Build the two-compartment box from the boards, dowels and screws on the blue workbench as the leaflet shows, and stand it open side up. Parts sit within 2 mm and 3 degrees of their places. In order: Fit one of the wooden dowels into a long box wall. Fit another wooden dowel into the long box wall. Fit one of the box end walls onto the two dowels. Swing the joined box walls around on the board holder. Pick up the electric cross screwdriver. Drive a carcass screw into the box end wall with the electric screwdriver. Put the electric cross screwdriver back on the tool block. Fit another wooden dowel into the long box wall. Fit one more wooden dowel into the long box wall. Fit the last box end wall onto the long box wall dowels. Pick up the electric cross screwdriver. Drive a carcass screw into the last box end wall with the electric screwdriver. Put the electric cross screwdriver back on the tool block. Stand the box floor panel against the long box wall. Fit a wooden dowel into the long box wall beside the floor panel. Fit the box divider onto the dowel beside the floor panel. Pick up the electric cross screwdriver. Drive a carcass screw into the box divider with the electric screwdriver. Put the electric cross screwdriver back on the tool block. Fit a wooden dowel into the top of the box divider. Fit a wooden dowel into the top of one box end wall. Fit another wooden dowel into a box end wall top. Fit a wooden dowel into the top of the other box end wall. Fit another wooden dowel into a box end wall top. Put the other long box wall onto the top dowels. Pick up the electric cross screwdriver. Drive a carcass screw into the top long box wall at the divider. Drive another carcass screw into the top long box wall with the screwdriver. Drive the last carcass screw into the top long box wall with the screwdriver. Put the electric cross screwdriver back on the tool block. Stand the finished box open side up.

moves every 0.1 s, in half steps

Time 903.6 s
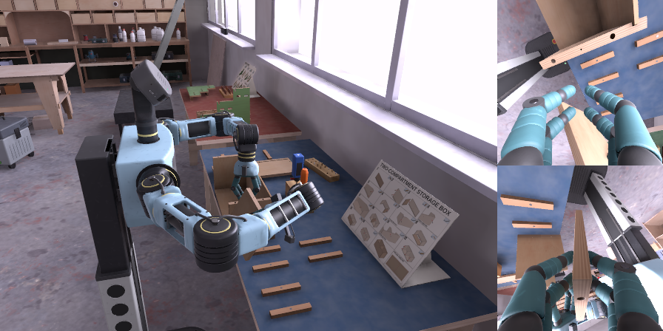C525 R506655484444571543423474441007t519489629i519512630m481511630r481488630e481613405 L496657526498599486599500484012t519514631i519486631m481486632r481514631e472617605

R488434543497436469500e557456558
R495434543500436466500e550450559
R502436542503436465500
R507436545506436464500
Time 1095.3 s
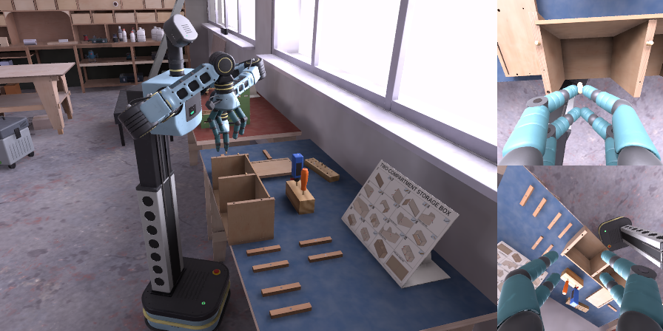C525 R482600535506600502415504553060t519462631i519538631m481538631r481461631e414583518 L469652625500600500517500401004t519510631i519490631m481495631r481507630e503578692

B462525520
B470520516
B480514511
B491507505
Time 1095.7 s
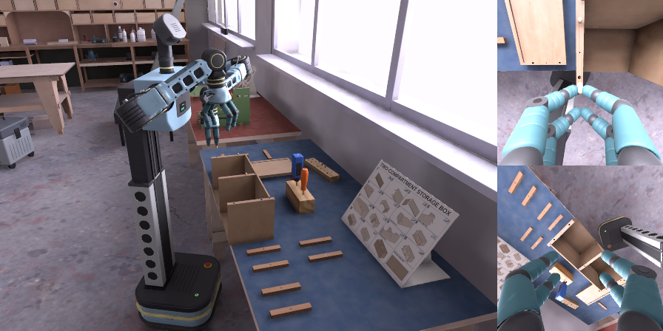C525 R474599553506600502412504548060t519462631i519538631m481538631r481461631e409583530 L456652642500600500523500403004t519510631i519490631m481495631r481507630e489579708

hold
hold
hold
hold
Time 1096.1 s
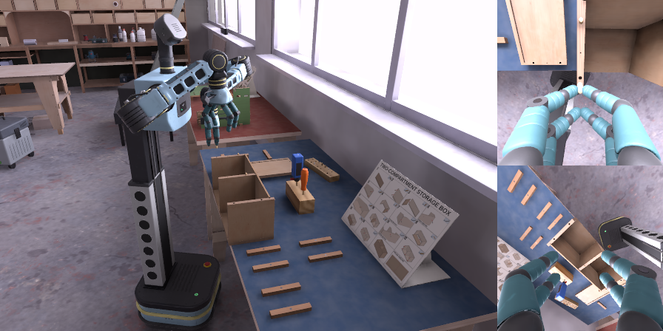C525 R476600552506600503412504548060t519462631i519538631m481538631r481461631e409583530 L457652641500600500523500403004t519510631i519490631m481495631r481507630e489579709

hold
hold
hold
hold
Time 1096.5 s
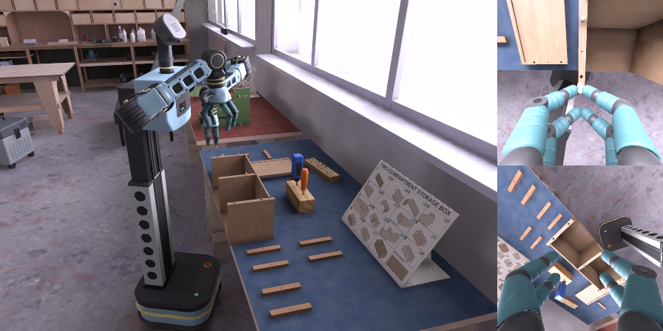C525 R474599553506600502412504547060t519462631i519538631m481538631r481461631e409583530 L456652642500600500523500403004t519510631i519490631m481495631r481507630e489578709

L498524499
L496546500
L495558502
L495550502
